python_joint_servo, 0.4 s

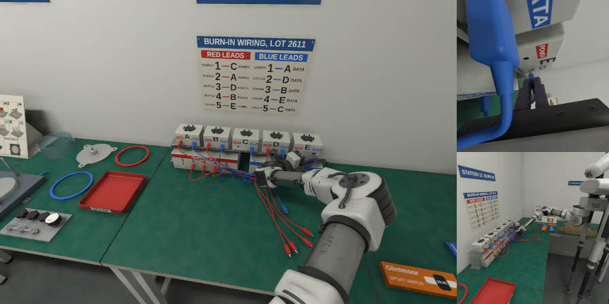R joints 40 94 -127 84 14 -95 37, 903 -244 132, 53 -85 0, 0 0 100, 9. Torso joints 654. Base. Head 7 39. Camera 256 11 657, 77 10 -63, 13 -99 0
arm.servo_j([0.706, 1.649, -2.219, 1.466, 0.244, -1.662, 0.640])
arm.gripper.move(0.009)
torso.move(0.654)
base.move(0.000, 0.000, 0.000)
head.move(0.126, 0.675)

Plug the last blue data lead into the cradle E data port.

arm.servo_j([0.730, 1.658, -2.219, 1.517, 0.235, -1.683, 0.648])
arm.gripper.move(0.000)
